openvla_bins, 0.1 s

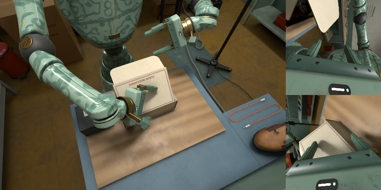R 28 32 561, 62 -5 78, -19 96 21, 108. L 37 -201 591, -91 35 23, -41 -67 -62, 76. Base. Camera 635, -2 -49 -87

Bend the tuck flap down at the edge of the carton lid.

128 128 128 128 128 128 251 118 125 126 120 151 134 176 128 128 128
